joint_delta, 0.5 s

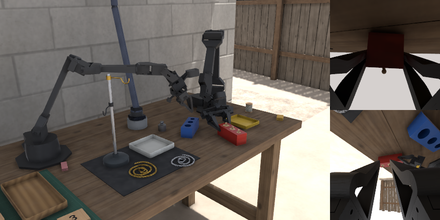R joints 62 30 64 1 54 -8, 342 71 165, 24 48 -84, -93 37 -5, 18. L joints 57 4 150 68 -41 -29, 342 267 32, 81 -12 -57, 15 99 -1, 52. Camera 1274 -670 570, -79 52 -32, 56 83 -3

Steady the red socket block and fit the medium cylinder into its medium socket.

R500500500500500500499 L501500498510499488514
